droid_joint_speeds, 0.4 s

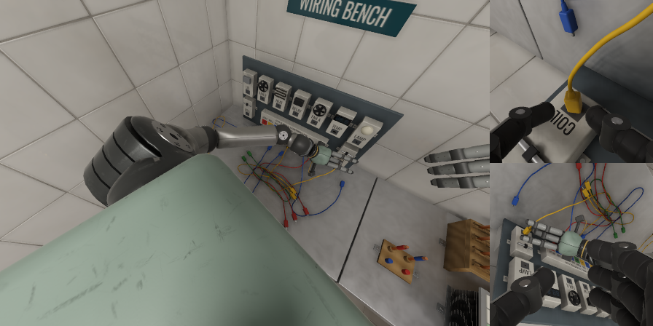R joints 131 41 -108 110 -58 36 23, 504 -74 1298, 5 45 -89, -87 46 18, 27, tips 0 -23 145, 23 21 146, 0 21 146, -23 21 146. L joints 29 39 -45 96 -30 -24 13, 655 106 956, 63 -50 -59, 4 78 -62, 25, tips 0 21 143, 23 -86 140, 0 -21 146, -23 -90 139. Torso joints 859. Base. Camera 101 53 1572, 34 42 -84, 77 -64 0

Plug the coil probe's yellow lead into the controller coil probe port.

[0.00, 0.00, 0.00, -0.01, 0.00, 0.00, -0.01, 0.79, 0.000, 0.000, 0.000, 0.000, 0.000, 0.000, 0.000, 0.000, 0.000, 0.000, 0.000, 0.000, -0.03, 0.55, 0.08, 0.40, -0.24, -0.18, -0.05, 0.78, 0.000, -0.002, 0.001, 0.000, -0.022, -0.018, 0.000, 0.003, 0.001, 0.000, -0.017, -0.015, 0.000, -0.001, 0.000, 0.000]
